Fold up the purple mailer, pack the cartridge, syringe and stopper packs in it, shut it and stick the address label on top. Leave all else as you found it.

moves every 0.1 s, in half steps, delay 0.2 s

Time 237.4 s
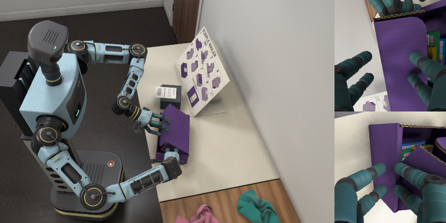C554 R516804410504578562503438578010t518487631i519513631m481512631r481487631e445762345 L507782435584551482451586514051t518533631i519467631m481467631r481535631e473751520

L533524496512488577500
L526530497513490578500
Rm500491497 L515536496513494564500r500499500
L504540497510496543500r500501500
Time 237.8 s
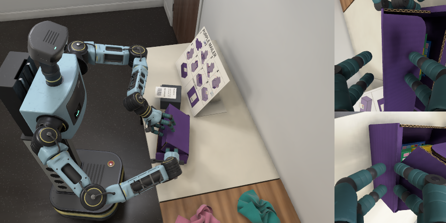C554 R516804410504578562503438578010t518487631i519513631m481513631r481487631e445762345 L511784435562578490422563505051t518533631i519467631m481467631r481530631e474751516

L496544498505498512500
L488546501503498486500e496514507
L481544502499500475500r500499500
L472536502498500477500r500499500
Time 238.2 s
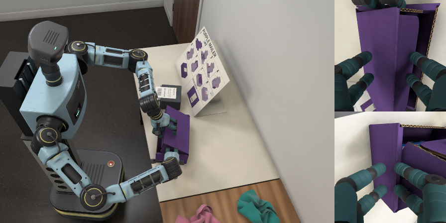C554 R517805410504578562503438578010t518487631i519513631m481513631r481487631e445762345 L512790435538592498408538505051t518534631i519467631m481467631r481532631e474752510

Rm500491498 L466528501498500490500t501499499
L463518502499500506500
L466516501501500521500
L469518500501500534500r500501500
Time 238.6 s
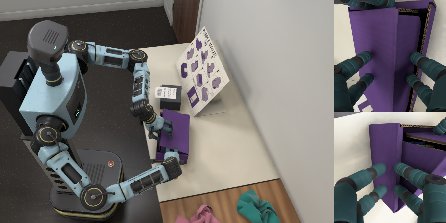C554 R517805410504578562503438578010t518487631i519513631m481513631r481487631e445761345 L507796435549587497413549505051t518534631i519467631m481467631r481532631e473754512

Ri500486496 L475524501501500538500
L484530501502500537500t499500501m500502500
Rm500490498 L488532501502502528500i500502500m500503500
L493530501501500521500i500503500
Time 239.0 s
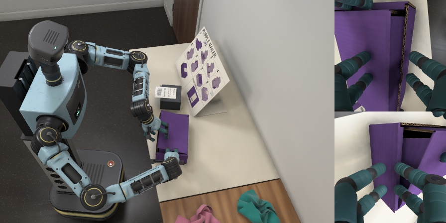C554 R517805410504578562503438578011t518487631i519514631m481513631r481487631e445761345 L502798435536593498407536505052t519533631i519465631m481465631r481532631e473756512

L493524501501500516500
Ri500485495 L491516500m500503500
L493510501501500507500i500503500m500503500
hold
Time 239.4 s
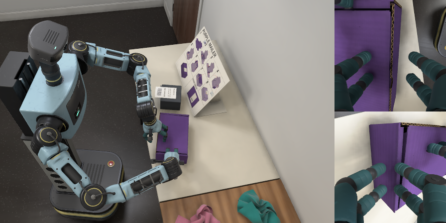C554 R517805410504578562503438578011t518487631i519514631m481513631r481487631e445761345 L499803436523597499403523505051t518533631i519466631m481466631r481533631e472758511

hold
Lm500503499
Rm500490497 L502504501
Ri500484495
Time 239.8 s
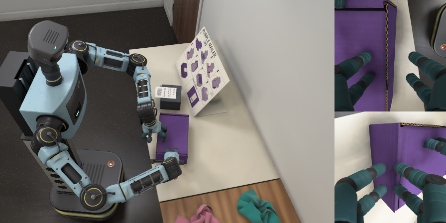C554 R517805410504578562503438578011t518487631i519514631m481513631r481487631e445761345 L498804436520598499402520505050t518533631i519467631m481467631r481533631e472759510

Ri500490497m500493498r500501500 L502502501t500494499i500507499m500506500r500494500
Rt500506498i500488496m500489496r500509497 L505492503t500497499i500505499m500504500r500496500
Rt500513494i500478490m500479490r500520490 L509482509499500502500t500487497i500521495m500519496r500480495
Rt500520489i500468481m500468481r500529482 L525474530495502502500t500476492i500536486m500535486r500464486e503484535
Ri500468481m500468481 L543474552489502504500t500468487i500544477m500543476r500456476
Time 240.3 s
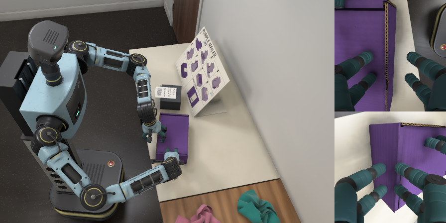C554 R517805410504578562503438578010t518488631i519514631m481514631r481489631e445761345 L498804436520598499402520506044t518529631i519470631m481471631r481530631e472759510

Rt500507497i500473486m500473486r500514492 L562478575485504504500t500502503i500495504m500494504r500505504
Rt500498501i500482492m500483492r500504497 L572480586484504506500i500481509r500516507
Rt500492504i500491498m500493498r500495502 L575482592484504506500i500480509m500484507r500516507
Rt500489504i500498500m500499500r500489504 L575484592484504506500
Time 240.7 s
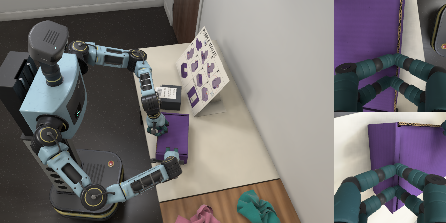C554 R517804410504578562503438578000t518500624i519511629m481510629r481501625e445762345 L503800443519598494402519506000t518510626i519498622m481494624r481506624e472757518

Rt500491504i500497500 L572488589482502505500r500504501
Rt500498501i500491498m500492498r500498501 L569494582485502504500i500499500r500501500
Rt500503500i500487497m500488497r500503499 L552510563488502503500
Rt500504499i500485496m500486496r500506498 L532524540
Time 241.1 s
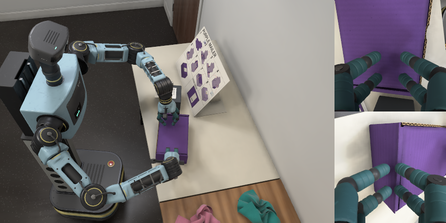C554 R517805410504578562503438578008t518491629i519515630m481515630r481493628e445762345 L515797457515597484402516506026t518521631i519479631m481479631r481521631e469757531

Rt500504499i500484495m500485496r500506498 L515532519
Rt500503499i500483495m500484495r500506498 L506530505
R498528499t500503498i500483494m500484494r500505498 L502522501
R498526499t500503498i500482493m500483493r500505497
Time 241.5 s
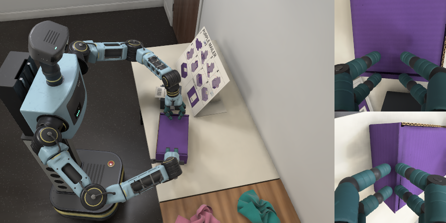C554 R517805410504578562503438578004t518494629i519514630m481514630r481496627e445762345 L522799466514597478401515506026t518521631i519479631m481479631r481521631e466758536

R498510499t500503499i500481493m500482493r500506498 L506510501r500502502
R498492499t500503499i500480492m500481492r500506497 L505498503
R498470499i500480492m500480492r500507497 L504476511r500503503e499484511
R499452497496496500500t500503498i500480490m500480491r500509495 L498452521r500502503e497474521
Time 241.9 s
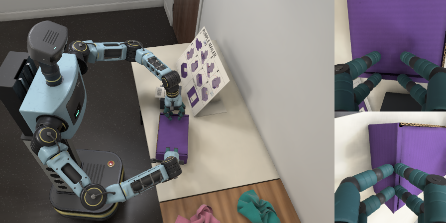C554 R517805410504579562503438578000t518497627i519512630m481512629r481499626e445762346 L521800466514597478401515506026t518521631i519479631m481479631r481519629e466758536

R500442496490480493500t500492504i500503502m500503502r500490504 L488428534
R499446497483460485500t500493504m500504502r500490504 L481422544r500499500
R504458497475440479500i500505502 L483442539r500499499
R508468497468426473500t500497501 L492468525
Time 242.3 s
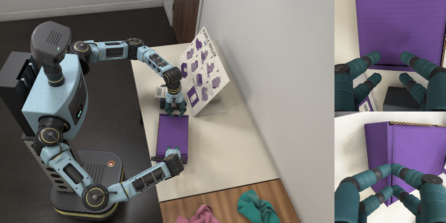C554 R517798409501581559498441581000t518493629i519508630m481509630r481495628e447758346 L522792469514597478401516506026t518521631i519479631m481479631r481522632e465754540

R512474495465420472500m500501500
R511474492463416471500
R508474493463416471500e535456542 L497498501
R507474495463416471500
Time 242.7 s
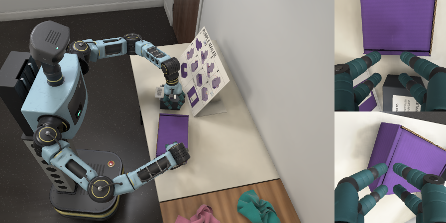C554 R518792408493590543457458580007t518489631i519512631m481512631r481488631e454752353 L521787473514597478401516506026t518521631i519479631m481479631r481521631e465752542

R507474495464416469500i500499500m500499500r500501500
R508474493464416469500
R506476492464416469500
R506476492463418471500
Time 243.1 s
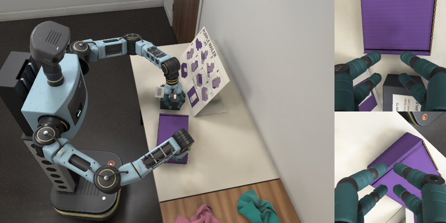C554 R520789407493597523422480560007t518488631i519512631m481512631r481488631e457747357 L520786473514597478401516506026t518521631i519479631m481479631r481521631e465752542

R504480493468432475500
R502484496476448481500
R501490498486468489500
hold
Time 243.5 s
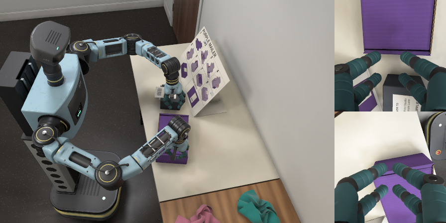C554 R521785405504600502402504520006t518488631i519511631m481511631r481489631e458743358 L520786473514597478401516506026t518521631i519479631m481479631r481521631e465752542

hold
hold
hold
hold
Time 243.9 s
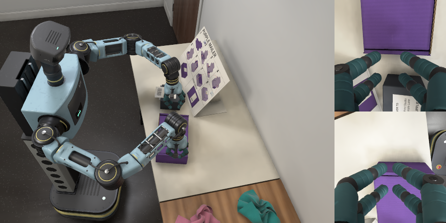C554 R522784405509600497401509506006t518488631i519511631m481511631r481489631e458742358 L520786473514597478401516506026t518521631i519479631m481479631r481521631e465752542

hold
R495502497 L496500498
hold
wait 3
R498498499 B499500504
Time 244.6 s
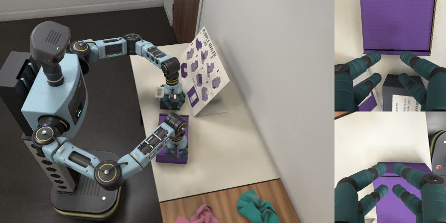C554 R522784405509600497401509506006t518488631i519511631m481511631r481489631e458742358 L520787473514597478401516506026t518521631i519479631m481479631r481521631e465752542

B495499515
B490497530
B484495545
L493496501 B480494558
R496498500 B477494567
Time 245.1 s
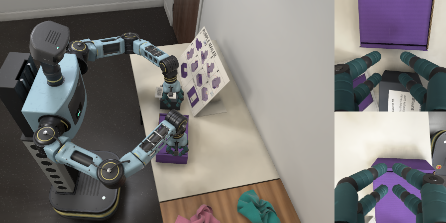C554 R522785410509600497400509502006t518488631i519511631m481511631r481489631e460742361 L518787479515597479401515502026t518521631i519479631m481479631r481521631e459752545

B476493572
B476493573
B477493569
B479494561
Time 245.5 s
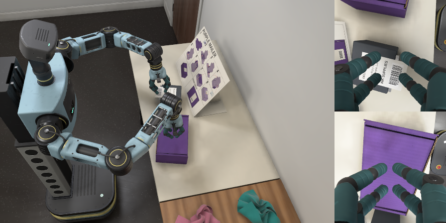C554 R517784434510600499402509483006t518488631i519511631m481511631r481489631e466742374 L500786501519597482403516484026t518521631i519479631m481479631r481521631e430752555

B483495550
B488497537
B493499521
hold
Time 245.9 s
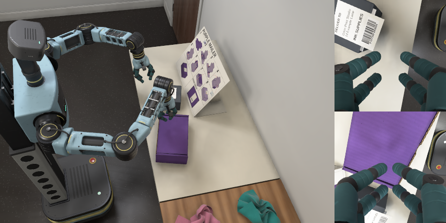C554 R509784456510600501407509466006t518488631i519511631m481511631r481489631e470742388 L480786518522597486407516466026t518521631i519479631m481479631r481521631e402752559

hold
hold
hold
hold
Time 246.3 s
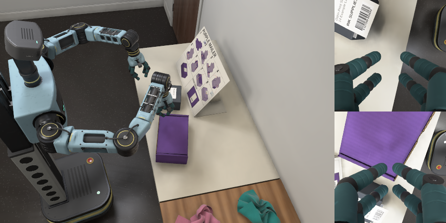C554 R507784461509600501408509462006t518488631i519511631m481511631r481489631e470742391 L476787522522597486408515463026t518521631i519479631m481479631r481521631e396752559

hold
hold
hold
L500500478505504485500
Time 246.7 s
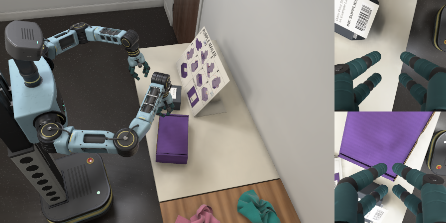C554 R507784460510600501408509462006t518488631i519511631m481511631r481489631e470742391 L476786522522597487408516463026t518521631i519479631m481479631r481521631e396752560

L500500453511508468500
L501502420519516447500
L502504401524520432500
L502510396525524421500
